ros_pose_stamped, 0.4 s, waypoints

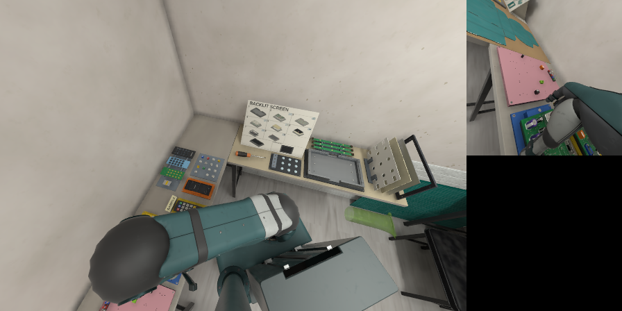R 31 418 869, 0 4 -100, -3 100 4, 70, tips 15 -11 123, 15 105 124, 6 43 74. Base. Camera 6 151 1684, 51 -18 -84, -32 -95 0
pose: {position: {x: 0.0306, y: 0.4181, z: 0.8691}, orientation: {x: 0.015, y: -1.000, z: -0.018, w: 0.002}}
gripper: {position: 0.0700}
thumb: {thumb_x: 0.0150, thumb_y: -0.0110, thumb_z: 0.1232}
index: {index_x: 0.0153, index_y: 0.1049, index_z: 0.1240}
middle: {middle_x: 0.0064, middle_y: 0.0432, middle_z: 0.0742}
base: {forward: 0.0000, left: 0.0000, turn_left: 0.000}

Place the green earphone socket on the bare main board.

pose: {position: {x: 0.0319, y: 0.4293, z: 0.8770}, orientation: {x: 0.002, y: -1.000, z: -0.017, w: 0.011}}
gripper: {position: 0.0503}
thumb: {thumb_x: 0.0149, thumb_y: 0.0049, thumb_z: 0.1218}
index: {index_x: 0.0154, index_y: 0.0944, index_z: 0.1248}
middle: {middle_x: 0.0065, middle_y: 0.0433, middle_z: 0.0737}
